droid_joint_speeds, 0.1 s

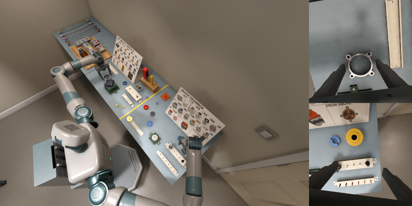R joints 101 43 -90 101 -80 96 -121, 602 -239 153, 0 0 -100, 0 -100 0, 128. L joints 75 108 -84 92 -86 81 -91, 289 781 27, 0 0 -100, 97 26 0, 88. Torso joints 640. Base. Camera 345 -317 1173, 20 45 -87, 91 -42 -1

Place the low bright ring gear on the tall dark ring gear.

[0.00, 0.00, 0.00, 0.00, 0.00, 0.00, 0.00, 0.00, -0.02, -0.01, -0.03, 0.00, 0.00, -0.05, 0.00, 0.31, 0.000, 0.000, 0.000, 0.00]
